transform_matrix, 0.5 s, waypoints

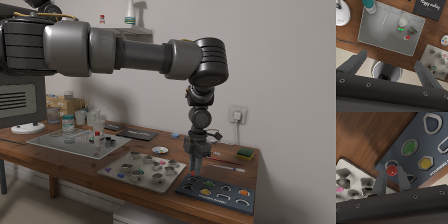R 541 -426 810, 0 0 -100, -47 -88 0, 24. L 425 201 1161, 25 7 -97, 28 -96 0, 110. Base. Camera -191 -743 1209, 83 51 -22, 54 -84 6
right matrix: 0.883 -0.469 0.000 0.541 -0.469 -0.883 0.003 -0.426 -0.001 -0.003 -1.000 0.810; gripper: 0.024
left matrix: 0.928 0.279 0.248 0.425 0.269 -0.960 0.072 0.201 0.259 0.000 -0.966 1.161; gripper: 0.110
base: 0.000 0.000 0.000

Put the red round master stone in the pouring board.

right matrix: 0.883 -0.470 0.001 0.539 -0.470 -0.883 0.003 -0.425 0.000 -0.004 -1.000 0.789; gripper: 0.023
